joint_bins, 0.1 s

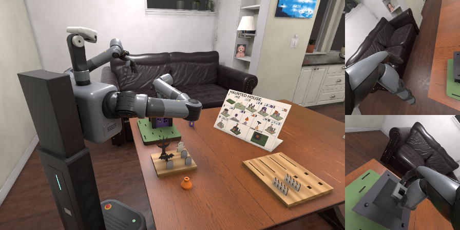R joints 53 65 -48 122 70 -61 21, 561 -88 187, 2 2 -100, 70 71 3, 46, tips 17 15 124, 26 78 125, 6 78 125, -14 43 57. L joints 69 63 -35 116 67 -98 58, 582 167 371, 0 0 -100, -100 0 0, 96, tips 17 13 122, 29 -106 123, 6 -107 125, -18 -107 121. Torso joints 587. Base. Camera -508 -747 673, 81 42 -42, 46 -89 1

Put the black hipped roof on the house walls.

131 130 131 127 132 125 128 170 128 128 128 128 128 128 128 128 128 128 126 130 128 128 128 128 128 128 128 255 128 128 128 128 128 128 128 128 128 128 128 128 128 128 128 128
